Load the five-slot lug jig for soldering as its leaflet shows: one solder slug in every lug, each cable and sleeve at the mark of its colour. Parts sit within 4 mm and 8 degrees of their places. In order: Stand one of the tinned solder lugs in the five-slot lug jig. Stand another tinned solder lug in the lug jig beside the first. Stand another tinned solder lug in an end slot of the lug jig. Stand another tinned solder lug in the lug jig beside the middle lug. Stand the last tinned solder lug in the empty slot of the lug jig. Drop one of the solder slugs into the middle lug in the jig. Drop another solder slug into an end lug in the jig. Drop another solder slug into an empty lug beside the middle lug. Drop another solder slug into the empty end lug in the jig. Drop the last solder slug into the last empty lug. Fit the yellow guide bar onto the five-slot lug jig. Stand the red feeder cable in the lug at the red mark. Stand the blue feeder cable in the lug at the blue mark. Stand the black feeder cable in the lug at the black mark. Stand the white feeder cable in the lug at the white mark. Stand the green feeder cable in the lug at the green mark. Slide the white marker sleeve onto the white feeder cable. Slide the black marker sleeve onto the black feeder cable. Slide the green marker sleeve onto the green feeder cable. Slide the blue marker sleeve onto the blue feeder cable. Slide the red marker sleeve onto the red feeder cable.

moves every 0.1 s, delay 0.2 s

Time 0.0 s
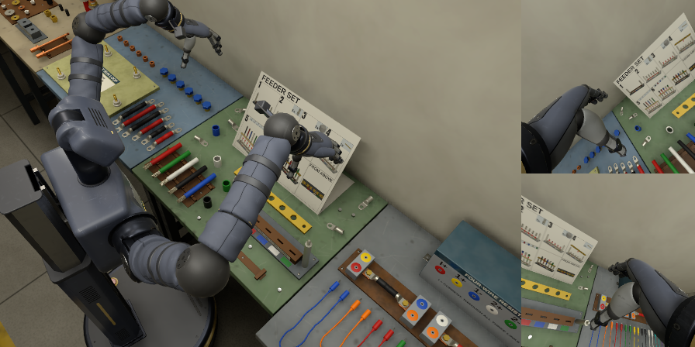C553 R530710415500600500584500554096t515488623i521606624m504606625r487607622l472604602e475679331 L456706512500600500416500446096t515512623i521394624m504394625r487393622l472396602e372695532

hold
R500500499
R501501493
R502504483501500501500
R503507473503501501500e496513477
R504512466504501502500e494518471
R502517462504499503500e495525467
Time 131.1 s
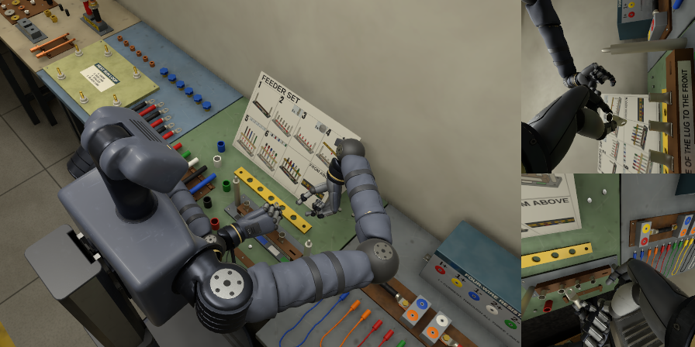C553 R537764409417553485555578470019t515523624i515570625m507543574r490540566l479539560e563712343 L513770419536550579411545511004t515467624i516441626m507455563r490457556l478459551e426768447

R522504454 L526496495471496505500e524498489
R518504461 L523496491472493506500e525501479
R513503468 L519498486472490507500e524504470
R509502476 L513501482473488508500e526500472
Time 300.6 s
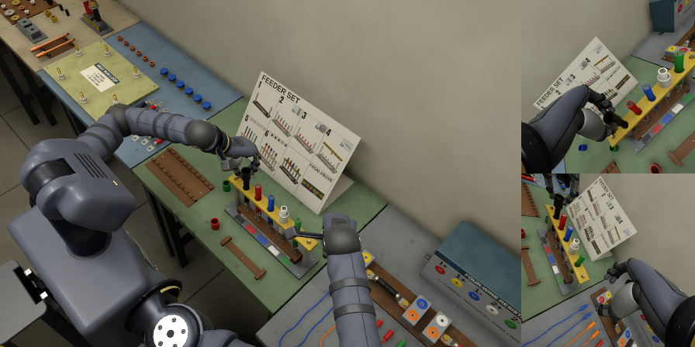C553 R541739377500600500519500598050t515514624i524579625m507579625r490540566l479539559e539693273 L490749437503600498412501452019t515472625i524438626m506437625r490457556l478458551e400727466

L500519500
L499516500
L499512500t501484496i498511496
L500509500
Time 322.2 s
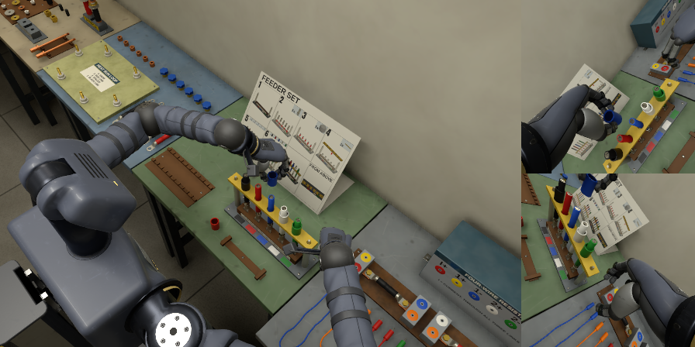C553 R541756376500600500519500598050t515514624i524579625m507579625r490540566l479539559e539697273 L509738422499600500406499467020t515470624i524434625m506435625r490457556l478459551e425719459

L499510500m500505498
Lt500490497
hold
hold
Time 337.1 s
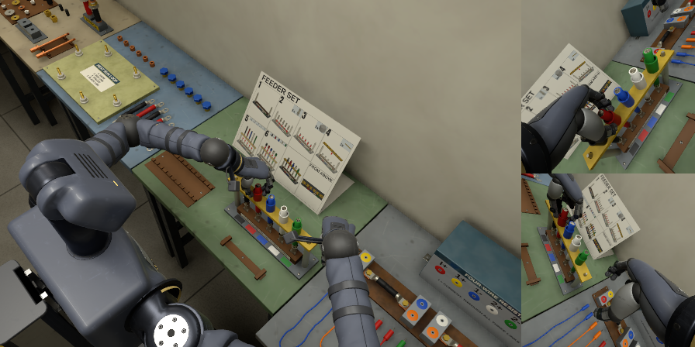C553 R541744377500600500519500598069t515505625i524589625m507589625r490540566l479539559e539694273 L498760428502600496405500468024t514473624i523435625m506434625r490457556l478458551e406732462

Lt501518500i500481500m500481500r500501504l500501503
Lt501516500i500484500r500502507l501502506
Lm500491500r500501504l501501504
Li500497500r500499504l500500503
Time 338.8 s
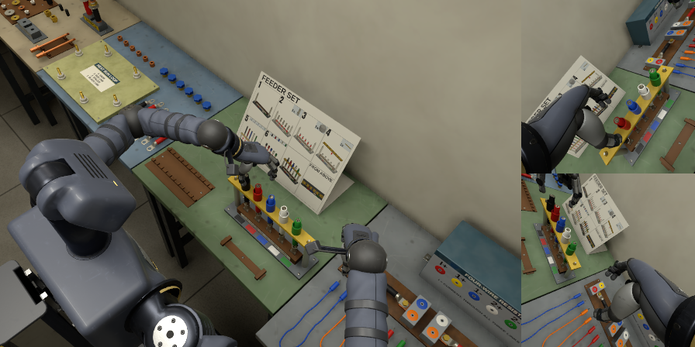C553 R553732364500600500519500598070t515504624i524589625m507589625r490540566l479539559e533695263 L498736428502600496405500468065t515494624i523414625m506413625r490460566l479461559e413719465

R501498499 L500469500
L500477501
L500484501
L500492500
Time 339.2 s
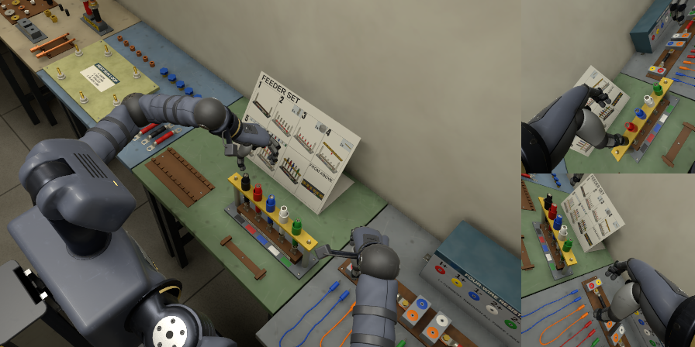C553 R555731362500600500519500598070t515504624i524589625m507589625r490540566l479539559e533695262 L498723428502600496405500468065t515494624i523414625m506413625r490460566l479461559e416712465

R500500500
L499500500
hold
hold
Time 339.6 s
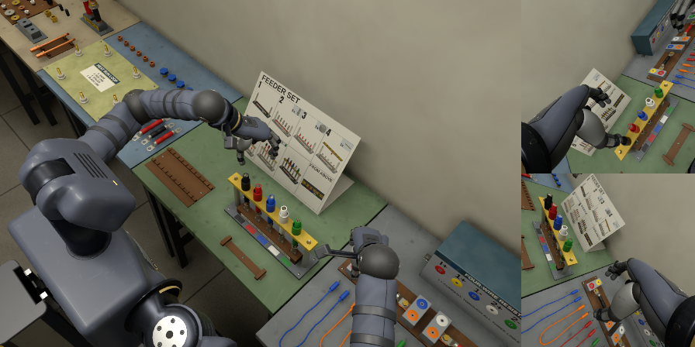C553 R555731362500600500519500598070t515504624i524589625m507589625r490540566l479539559e533695262 L498720428502600496405500468065t515494624i523414625m506413625r490460566l479461559e417710465

L500500500
hold
hold
hold
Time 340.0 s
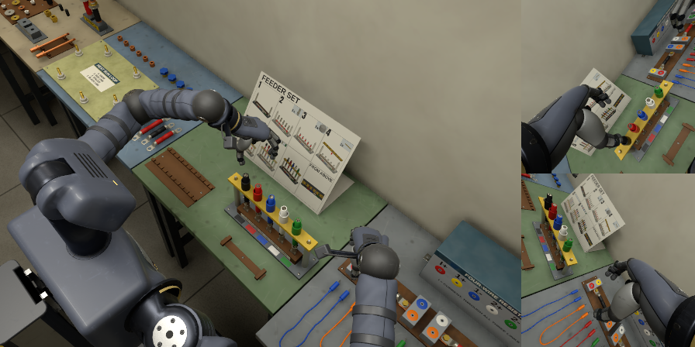C553 R555731362500600500519500598070t515504624i524589625m507589625r490540566l479539559e533695262 L498720428502600496405500468065t515494624i523414625m506413625r490460566l479461559e417710465

hold
hold
hold
hold
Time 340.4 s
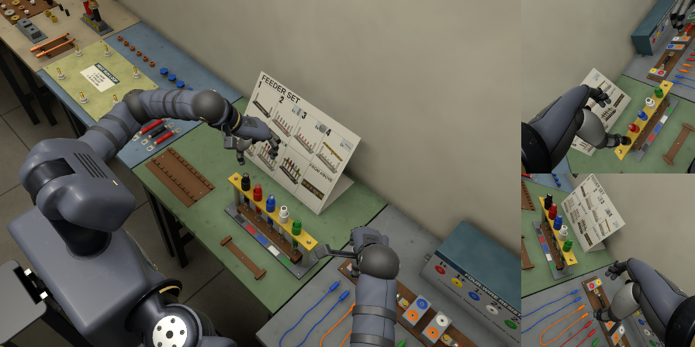C553 R555731362500600500519500598070t515504624i524589625m507589625r490540566l479539559e533695262 L498720428502600496405500468065t515494624i523414625m506413625r490460566l479461559e417710465

done
